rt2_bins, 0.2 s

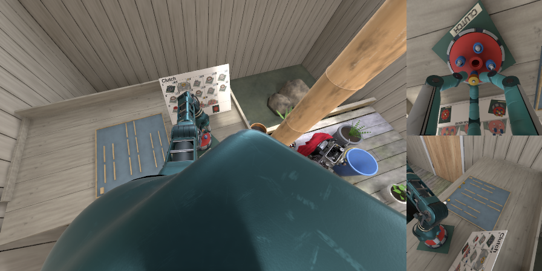R 348 -392 95, -1 0 -100, 98 19 -1, 24, tips 0 -23 152, 17 10 151, -15 9 150. Base. Head -53 63. Camera 69 -51 885, 28 -36 -89, -79 -61 0

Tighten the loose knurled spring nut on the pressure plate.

0 128 128 128 128 128 128 209 128 128 128 130 129 129 126 129 129 128 128 128 128 128
